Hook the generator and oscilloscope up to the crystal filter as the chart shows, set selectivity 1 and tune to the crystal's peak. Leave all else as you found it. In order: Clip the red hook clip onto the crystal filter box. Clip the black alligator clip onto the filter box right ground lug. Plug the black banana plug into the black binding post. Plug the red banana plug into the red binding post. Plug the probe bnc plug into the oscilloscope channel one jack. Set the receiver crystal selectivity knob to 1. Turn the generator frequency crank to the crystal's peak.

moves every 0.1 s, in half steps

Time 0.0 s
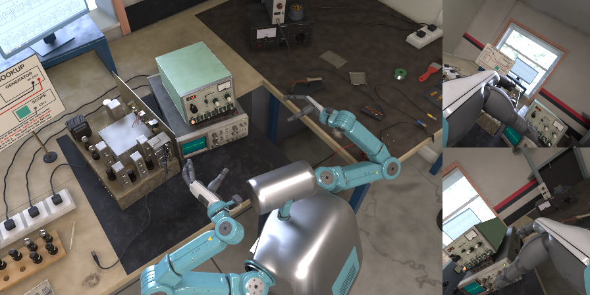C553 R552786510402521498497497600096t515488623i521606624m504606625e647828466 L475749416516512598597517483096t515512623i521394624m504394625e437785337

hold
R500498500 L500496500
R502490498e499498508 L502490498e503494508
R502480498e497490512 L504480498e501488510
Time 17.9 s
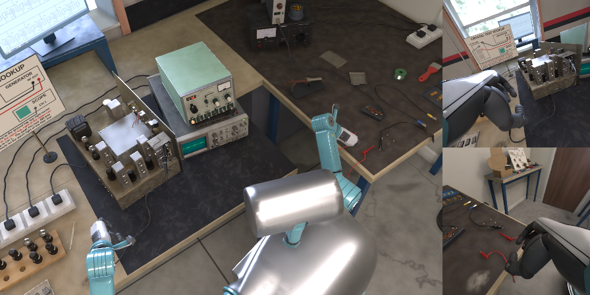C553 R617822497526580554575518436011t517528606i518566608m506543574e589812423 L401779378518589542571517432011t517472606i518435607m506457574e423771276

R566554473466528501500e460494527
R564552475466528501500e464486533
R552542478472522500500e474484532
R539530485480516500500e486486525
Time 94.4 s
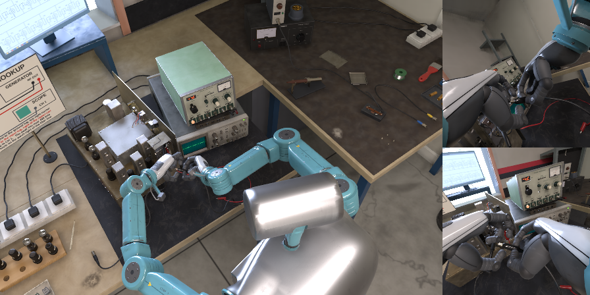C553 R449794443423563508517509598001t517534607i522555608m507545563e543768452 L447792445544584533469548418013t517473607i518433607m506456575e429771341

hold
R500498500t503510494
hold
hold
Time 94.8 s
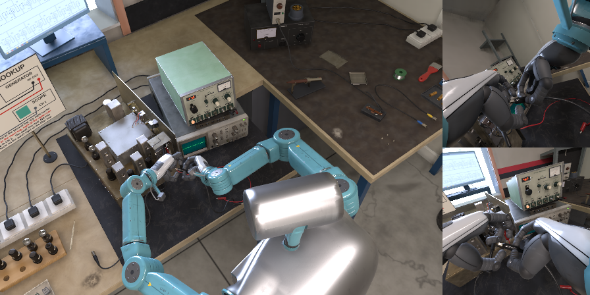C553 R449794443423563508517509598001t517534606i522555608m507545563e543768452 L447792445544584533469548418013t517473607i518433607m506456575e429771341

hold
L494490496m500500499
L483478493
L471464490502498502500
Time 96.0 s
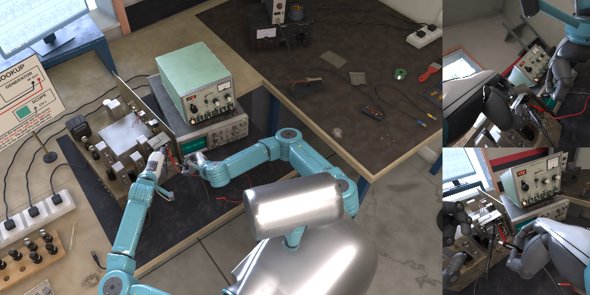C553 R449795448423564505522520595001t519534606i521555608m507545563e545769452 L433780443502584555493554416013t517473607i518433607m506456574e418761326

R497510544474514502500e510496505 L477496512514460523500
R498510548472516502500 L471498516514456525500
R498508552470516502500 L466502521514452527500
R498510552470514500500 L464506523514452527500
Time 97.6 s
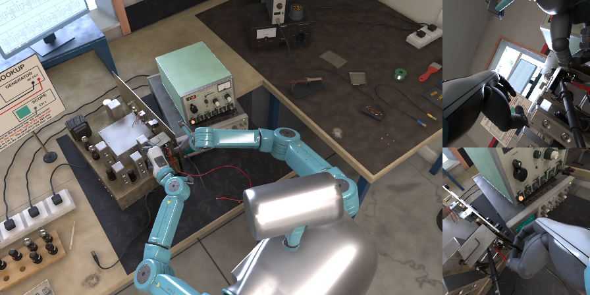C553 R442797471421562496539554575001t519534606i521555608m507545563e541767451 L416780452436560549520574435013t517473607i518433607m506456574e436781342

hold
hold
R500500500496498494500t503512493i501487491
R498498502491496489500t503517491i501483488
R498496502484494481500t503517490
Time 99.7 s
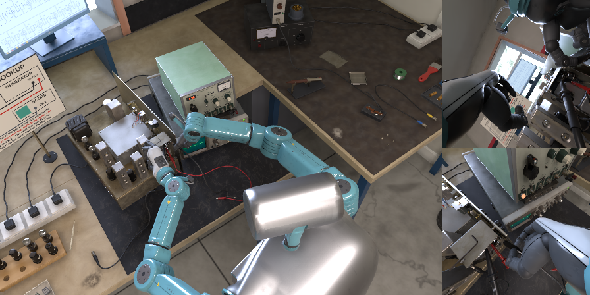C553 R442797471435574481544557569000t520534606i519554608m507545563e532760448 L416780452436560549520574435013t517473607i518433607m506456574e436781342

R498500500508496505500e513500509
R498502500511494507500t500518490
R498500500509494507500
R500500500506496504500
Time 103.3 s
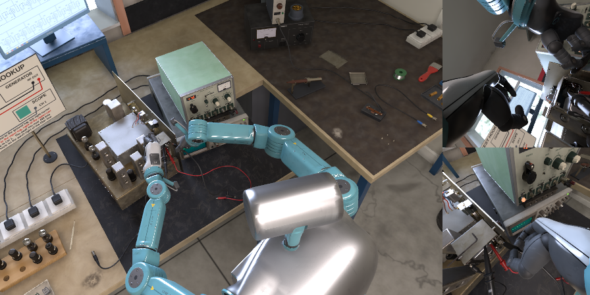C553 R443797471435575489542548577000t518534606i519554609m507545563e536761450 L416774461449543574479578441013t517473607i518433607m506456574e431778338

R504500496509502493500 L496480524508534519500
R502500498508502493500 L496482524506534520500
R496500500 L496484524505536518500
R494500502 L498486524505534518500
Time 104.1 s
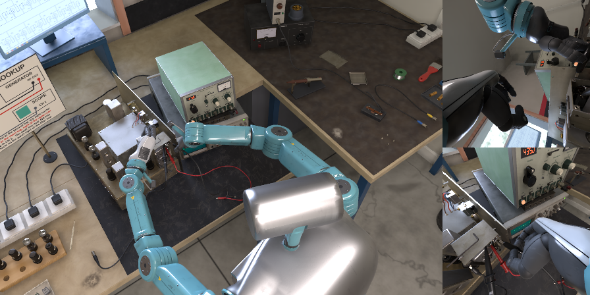C553 R442797471437577493544543579000t518534606i519554609m507545563e533760449 L416768469473529592443572461013t517473607i518433607m506456574e439775350

hold
hold
R498498504498504502500
R497498508498506504500t501517490i504481485
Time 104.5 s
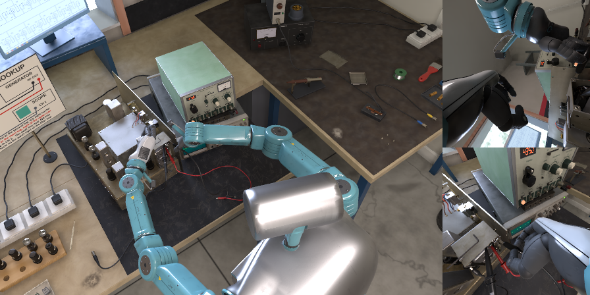C553 R442797472436577494545544578000t518534606i519554609m507545563e533761449 L416768469473529592443572461013t517473607i518433607m506456574e439775350

R496498506
hold
hold
hold
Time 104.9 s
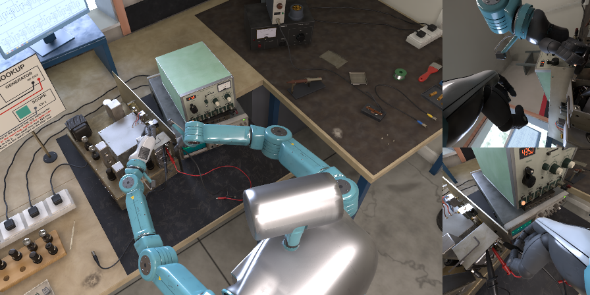C553 R442797472435576494545544577000t518534606i519554609m507545563e533761448 L416768469473529592444572461013t517473607i518433607m506456574e439775350

R496498502
R492498505
R491498507
R492498507
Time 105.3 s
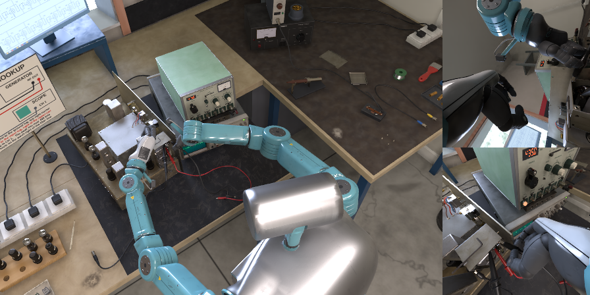C553 R440797473435576494545544577000t517534606i519554608m507545563e531760448 L416768469473529592444572460013t517473607i518433607m506456574e439775350

hold
hold
R496500502
hold
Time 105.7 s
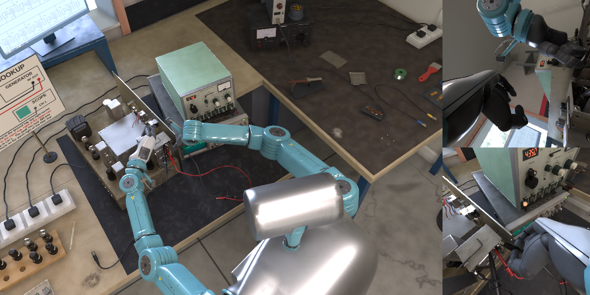C553 R440797473435576494545544577000t516534606i519554608m507545563e531760448 L416768469473529592443572461013t517473607i518433607m506456574e439775350

hold
R494498502
R492498505
hold
hold
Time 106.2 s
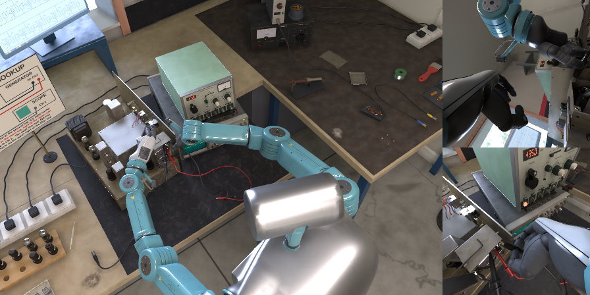C553 R440797474436576494545544577000t516535606i519554608m507545563e531760447 L416768469473529592443572461013t517473607i518433607m506456574e439775350

hold
R496500500
R498500498
R502500498
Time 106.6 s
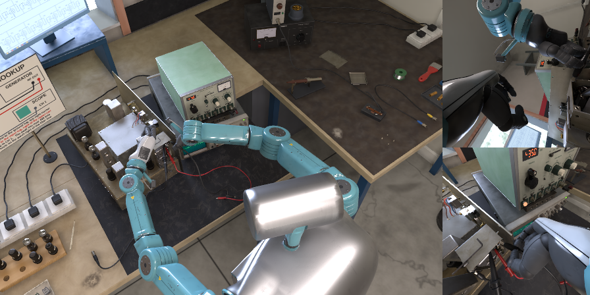C553 R440797473435576494545544577000t516534606i519554608m507545563e531760448 L416768469473529592444572460013t517473607i518433607m506456574e439775350

R504500498
R504502498
hold
Rt504518490i504482487
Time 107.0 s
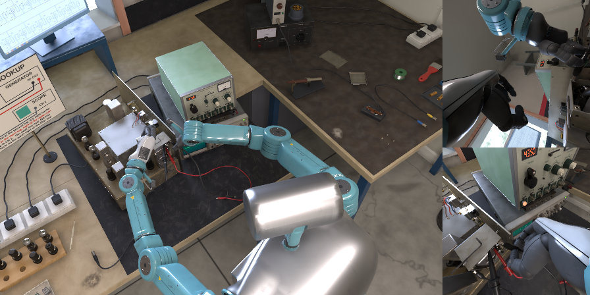C553 R441797473435576494545544577000t517534606i519554608m507545563e532760448 L416768469473529592444572460013t517473607i518433607m506456574e439775350

hold
hold
hold
R502500498
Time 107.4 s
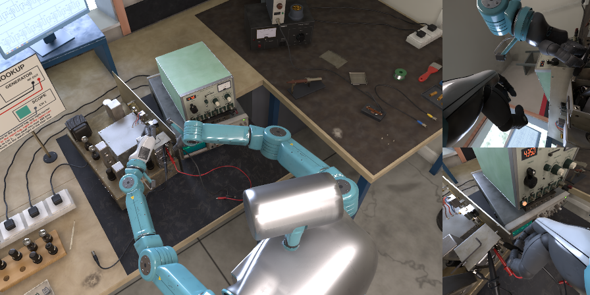C553 R441797473435576494545544577000t517534607i519554608m507545563e532760448 L416768469473529592444572460013t517473607i518433607m506456574e439775350

R504500498
hold
hold
hold
R509502493500502500500
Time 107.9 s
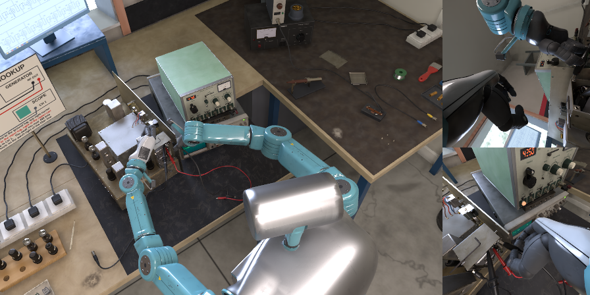C553 R441797473435576494545544577000t517534607i519554608m507545563e532760448 L416768469473529592444572460013t517473607i518433607m506456574e439775350

R519504486
R530506480500502502500e531506518
R536506477498502502500
R531506482498502500500
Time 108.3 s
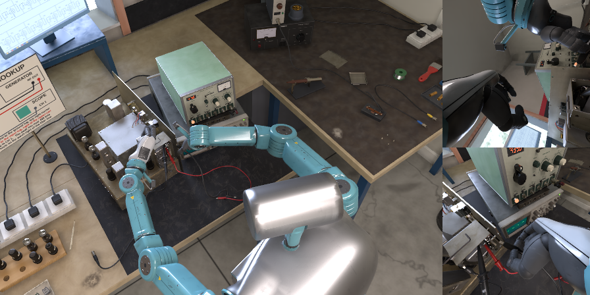C553 R447798469434575495546545577000t517534607i519554608m507545563e538762451 L416768469473529592444572461013t517473607i518433607m506456574e439775350

R515504491498502500500
R491500507
R472498520
R468496521
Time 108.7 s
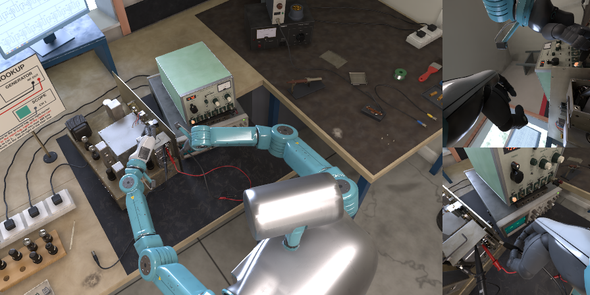C553 R446798470434575495547546576000t517534607i519554608m507545563e537762451 L416768469473529592444572460013t517473607i518433607m506456574e439775350

R475494516
R485496511
R491496507
R494498504
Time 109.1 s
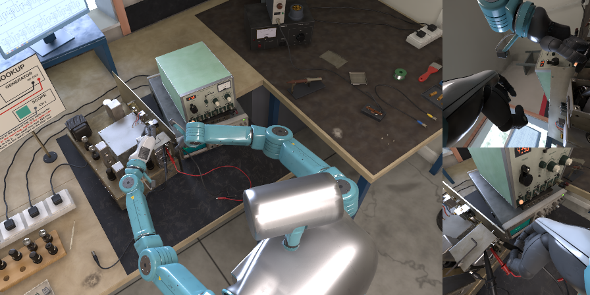C553 R442797472434575495547546576000t517534607i519554608m507545563e534761449 L416768469473529592444572460013t517473607i518433607m506456574e439775350

hold
hold
hold
R498500500
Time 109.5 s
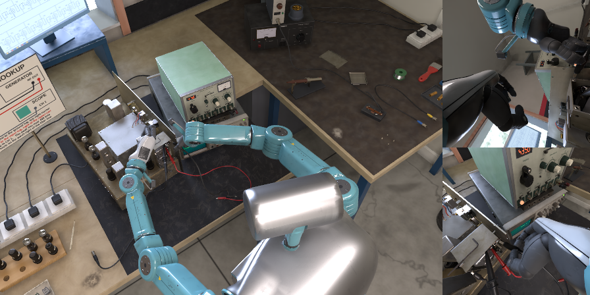C553 R442797473434575495547546576000t517534607i519554608m507545563e533761449 L416768469473529592444572460013t517473607i518433607m506456574e439775350

R494498500
R490498503
R490498505
R492498507
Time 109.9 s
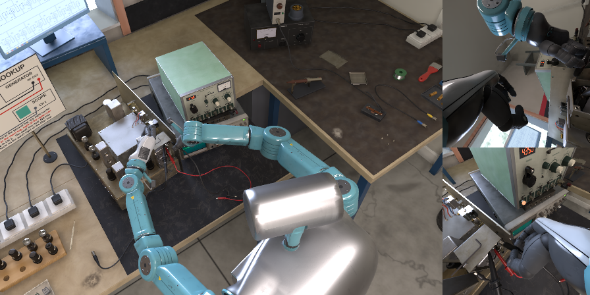C553 R441797473434575495547546576000t517534607i519554608m507545563e532760448 L416768469473529592444572461013t517473607i518433607m506456574e439775350

R492496507
hold
hold
hold
hold
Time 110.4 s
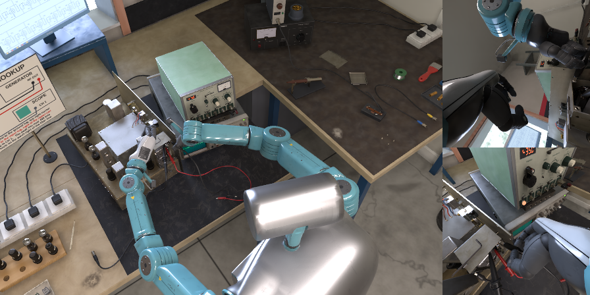C553 R440797473435575495547546576000t517534606i519554608m507545563e531760447 L416768469473529592443572461013t517473607i518433607m506456574e439775350

R496498502
R498498502
R502500500
R504500498
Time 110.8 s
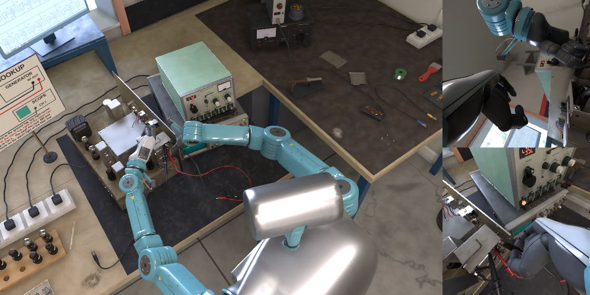C553 R441797473434575495547546576000t517534607i519554608m507545563e532760448 L416768469473529592444572460013t517473607i518433607m506456574e439775350

hold
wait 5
Rt501510495i502490494
R500500500t499500500i500499500
Rt500499500i500501500
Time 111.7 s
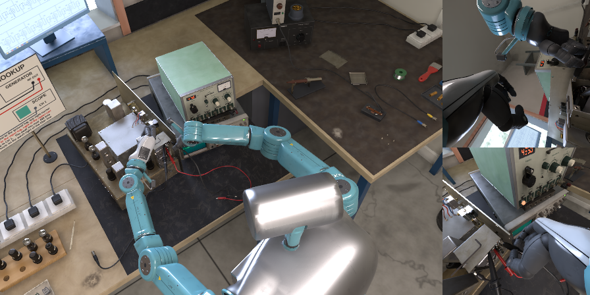C553 R441797473434575495547546576001t518534607i519555609m507545563e532760448 L416768469473529592444572460013t517473607i518433607m506456574e439775350

Rt500498499i499501499
Rt500498499i499501499
Rt500497499i499502499
Rt500492501i499510499m500499504
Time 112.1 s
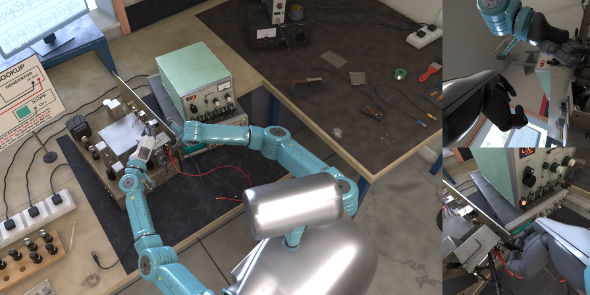C553 R441797473434575495547546576005t518531606i518557608m507545563e532760448 L416768469473529592444572460013t517473607i518433607m506456574e439775350

Rt500494500m500500506
Rt500501500i500504500m500500506
Rt500501500i500503500m499500506
Rm499499505
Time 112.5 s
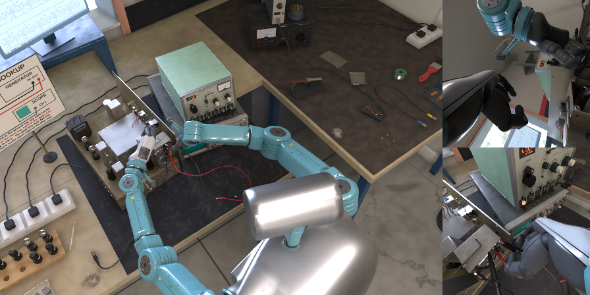C553 R441797473434575495547546576012t517527607i518566608m507544570e532760448 L416768469473529592444572460013t517473607i518433607m506456574e439775350

hold
Rm500500502
hold
hold
R508492501
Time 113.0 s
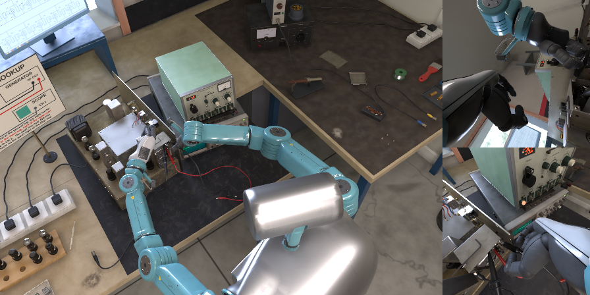C553 R441797473434575495547546576014t517526607i518568608m506544574e532760448 L416768469473529592444572460013t517473607i518433607m506456574e439775350

R516482501
R526468502
R536458497 L498500498500498498500
R549444488e542478527 L494500480495494490500
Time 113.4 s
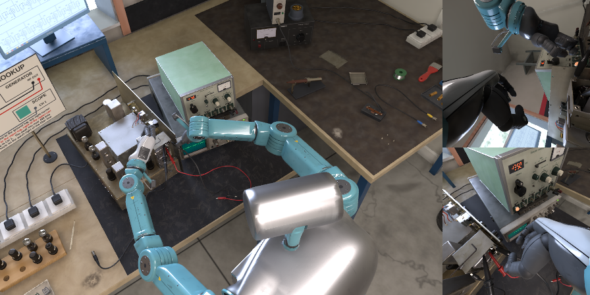C553 R447789473434575495547546576014t517526607i518568608m506544574e537759451 L415768469473530591445573460013t517473607i518433607m506456574e439775350

R561434479500498500500e550474528 L493500456490490481500
R565440479508486499500e560480529 L490500429488486471500
R565454483514472499500e570486529 L489500411485482463500
R560474493520462496500 L488508401480480455500
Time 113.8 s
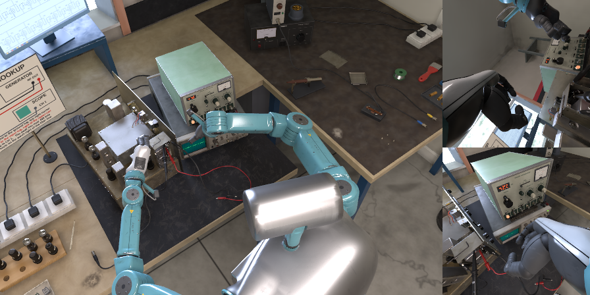C553 R461778469435576493536539584014t517526607i518568608m506544574e550755457 L413769453471545584468578447013t517473607i518433607m506456574e424772331

R552486500524454496500 L484512397480478453500
R548498504524452496500 L480516395478478454500
R545500507524450498500 L482512397478478454500
R545502507526450498500 L482510399476478454500
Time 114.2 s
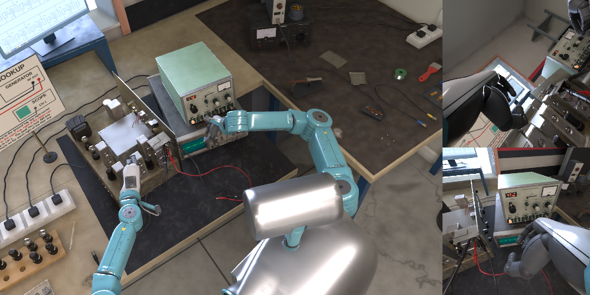C553 R471777470441579485504522598014t517526607i518568608m506544574e566755461 L409772430477566571505574433013t517473607i518433607m506456574e413752310

R545500507526450498500 L482510399476478454500
R545500507526452498500 L482508399478480456500
R543500507526452498500 L482508399478480456500
R542502505526452498500e575488490 L480506399478478456500
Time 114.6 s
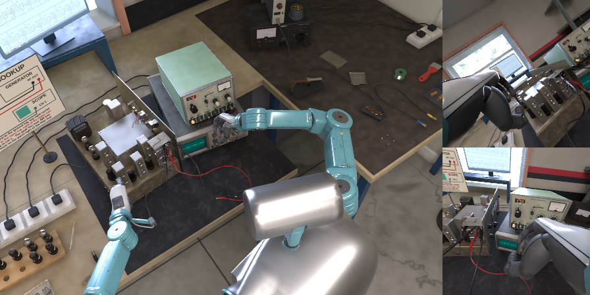C553 R481778471449584481469502595014t517526607i518568608m506544574e583755460 L405775407492582557540555426013t517473607i518433607m506456574e413740292

R542500505526450498500 L480506401478478456500
R544500505526450498500 L480508401478480456500
R543502507526452498500 L480508403478480456500
R535500505522460498500 L484506419483484463500e522486444
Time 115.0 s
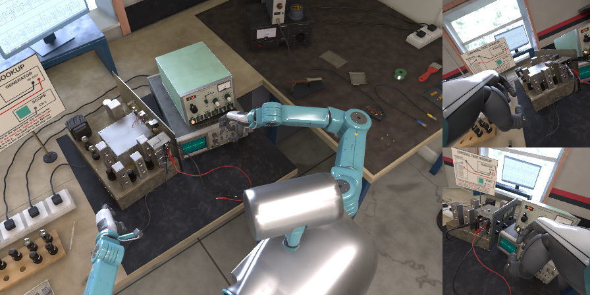C553 R490778472457588481438486577014t517526607i518568608m506544574e598753457 L402778385512589544565526429013t517473607i518433607m506456574e417734276

R526500504516470499500 L487504443488488475500e515500461
R514500503508484499500 L492500471493494487500
hold
hold
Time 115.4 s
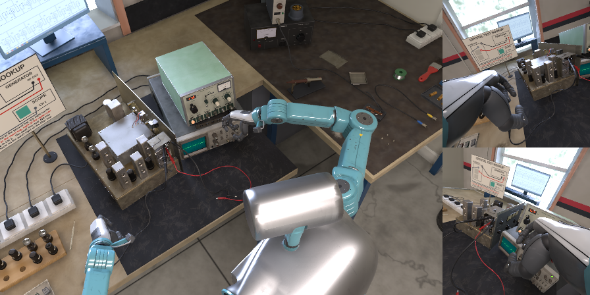C553 R493778472459589481430482569014t517526607i518568608m506544574e602752455 L401778379519589541570517431013t517473607i518433607m506456574e420734270

R500500500 L500498502
hold
hold
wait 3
B501497499
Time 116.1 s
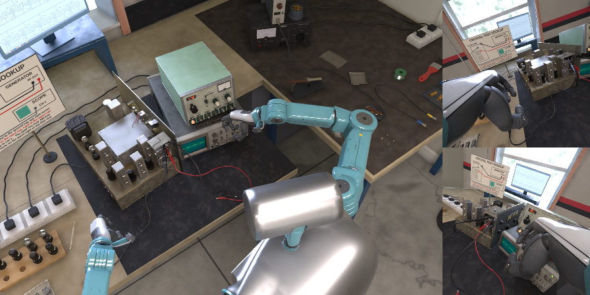C553 R493778472459589481430483570014t517526607i518568608m506544574e602752455 L401778379518589541570518431013t517473607i518433607m506456574e420734270

B502487493
B505473485
B507460478
B509450474
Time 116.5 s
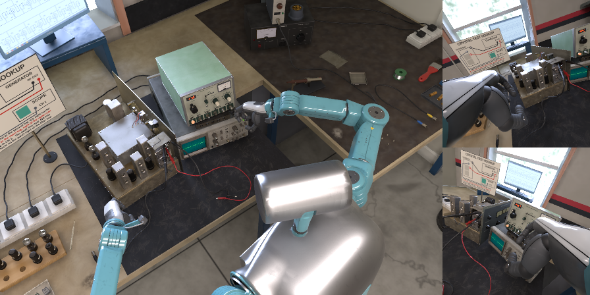C553 R508778486458589484434483573014t517526607i518568608m506544574e613752462 L412778398521589540566518427013t517473607i518433607m506456574e423734284

B510445471
B509445470
B508449472
B508456476
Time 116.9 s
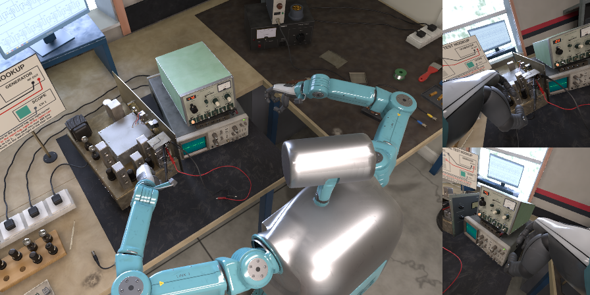C553 R534778506457589487440483578014t517526607i518568608m506544574e639752474 L430778426524589538560517422013t517473607i518433607m506456574e434734315

B506468482
B503482490
L496500494
hold
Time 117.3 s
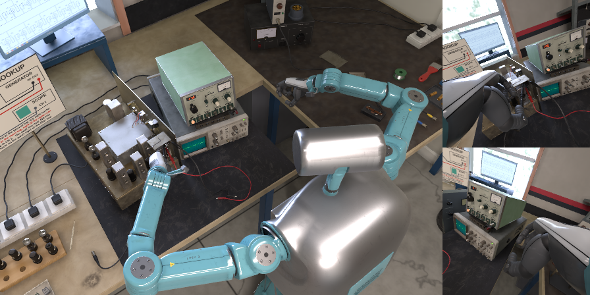C553 R545778513456589488443482580014t517526607i518568608m506544574e650752479 L439778437525589537557518420013t517473607i518433607m506456574e439734327

hold
hold
hold
hold
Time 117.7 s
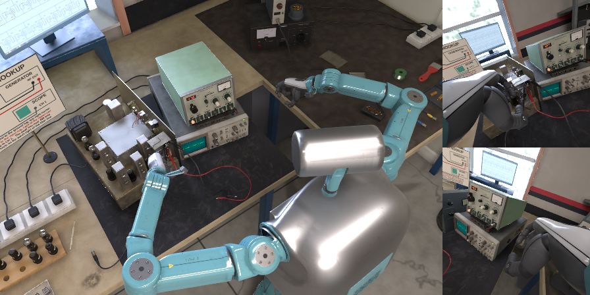C553 R545778513456589488443483580014t517526607i518568608m506544574e649752478 L439778437525589538557518420013t517473607i518433607m506456574e438734326

hold
hold
hold
R491508493504488500500t500502500i500499500
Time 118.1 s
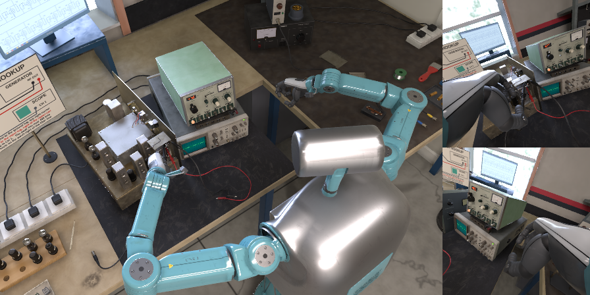C553 R545778513456589488442482580014t517527607i518568608m506544574e649752478 L439778437525589538557518420013t517473607i518433607m506456574e438734326

R481516483508476499500t500503499i500498499m500500499
R468528472512462499500t500502500i500498500m501500500
R459536465514450499500t500501500i500499500m501500500
R457540463516446499500t500502499i500497499m500500498
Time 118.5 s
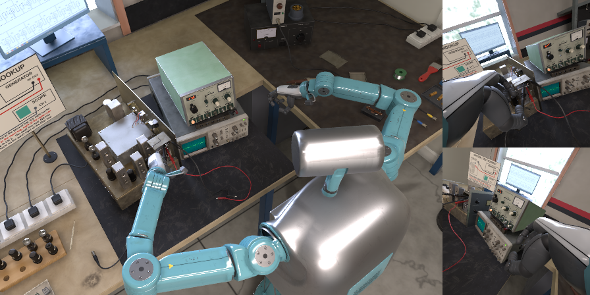C553 R538784507462591484421477556010t518529607i518566607m507544574e646754480 L439778437525589538557518420013t517473607i518433607m506456574e438734326

R455538461516444499500t500499500i500499500m499500500
R455538461516444499500t500501499i500498499m499500500
R455538461518444501500t500500501i500500501m500500502
R457538461518446499500t500501500i500499500m500500501
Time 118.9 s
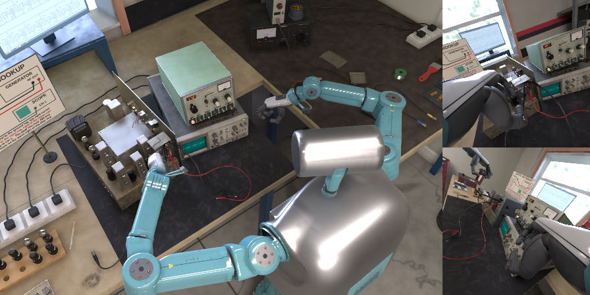C553 R528793498470593481405473517009t517530606i518564607m506543574e636760484 L439778437525589538557518420013t517473607i518433607m506456574e438734326

R457538461518446499500t500500501i500500501
R457542461518444499500
R455542461518444499500t500499500
R455542461516444499500e422518508
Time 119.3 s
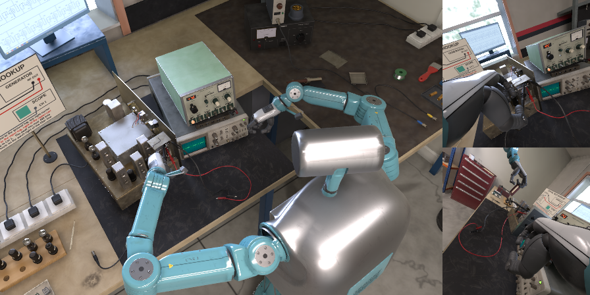C553 R519802490478596482407474475009t517530607i518564608m506543574e621767487 L439778437525589537557518420013t517473607i518433607m506456574e438734326

R457544461516444499500
R457546461518446499500
R457546459518446499500
R457548459518446499500
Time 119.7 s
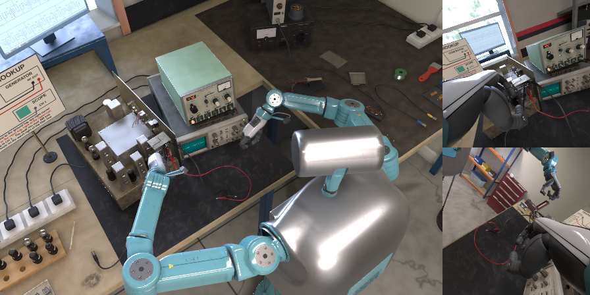C553 R510812482485598487425480437009t517529606i518564608m506543574e603770486 L439778437525589538557518420013t517473607i518433607m506456574e438734326

R455548459518446499500
R455550459518444499500
R457550459518444499500
R457552459518446499500
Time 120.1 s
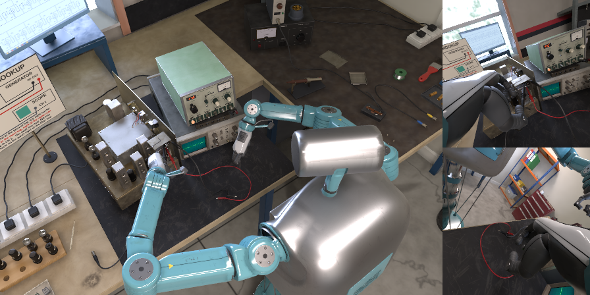C553 R501823473490599494457491410009t517529606i518564608m506543574e583772481 L439778437525589537557518420013t517473607i518433607m506456574e438734326

R459550461518448499500
R467540468514456499500
R476528478510468499500
R487514489506484500500
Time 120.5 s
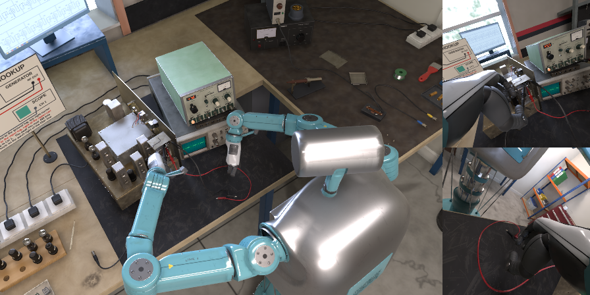C553 R494830467492600500485499401009t517529606i518564608m506543574e565772471 L439778437525589538557518420013t517473607i518433607m506456574e438734326

R496504496
hold
hold
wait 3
R498502500
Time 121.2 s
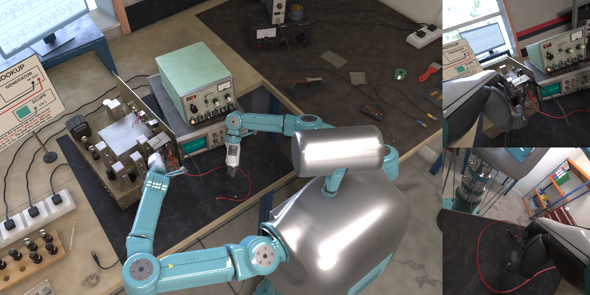C553 R494830467492600501485500401009t517529606i518564608m506543574e564772471 L439778437525589538557518420013t517473607i518433607m506456574e438734326

hold
hold
hold
R496504478
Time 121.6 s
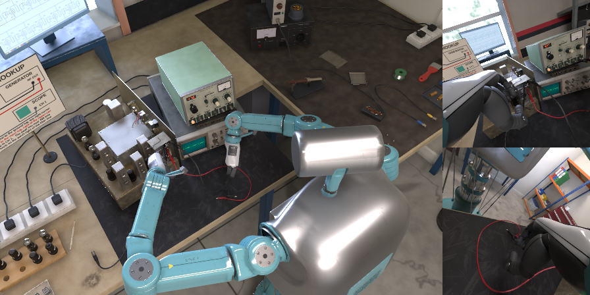C553 R494831467492600501485500401009t517529606i518564608m506543574e564772470 L439778437525589538557518420013t517473607i518433607m506456574e438734326

R492510452e508506501
R490518425
R489520411
R490518419
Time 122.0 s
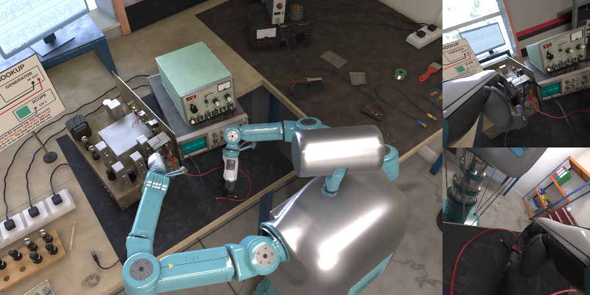C553 R492834451492600501485500401009t517529606i518564608m506543574e565775469 L439778437525589538557518420013t517473607i518433607m506456574e438734326

R491512441
R493506468
hold
hold
hold
